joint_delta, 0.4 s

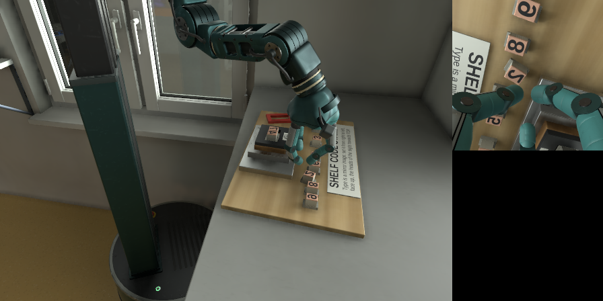R joints 64 17 83 15 -63 158, 307 -403 76, 0 1 -100, -72 69 1, 30, tips 0 -14 152, 12 7 152, -37 21 153. Torso joints 838. Base. Camera 4 -868 463, 22 79 -57, 96 -27 -1

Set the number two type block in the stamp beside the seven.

R495500478471536545499t500500500i500500500m500500500 B500500500
